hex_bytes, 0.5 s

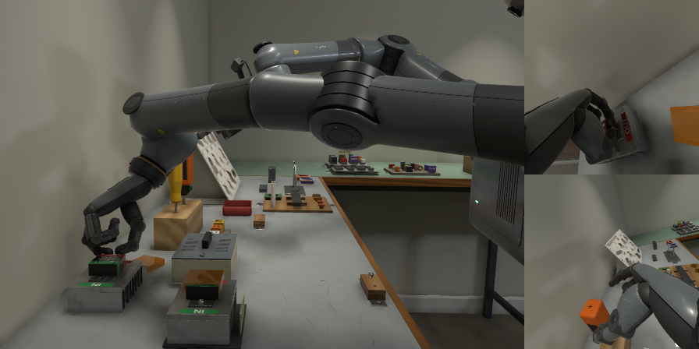R -128 69 1090, -82 58 5, 6 0 100, 54, tips 17 -1 124, 28 94 125, 6 44 75, -13 40 66. L -243 254 746, 9 96 -27, 96 -1 27, 0, tips 17 -35 108, 25 -54 109, 6 -44 69, -13 -41 62. Base. Camera 1160, 0 15 99, 100 -1 0

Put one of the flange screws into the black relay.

8008008008008008007008008008008008008008008008008008008008097FA822800800800FFF800800800800800800800800800800800800800800800
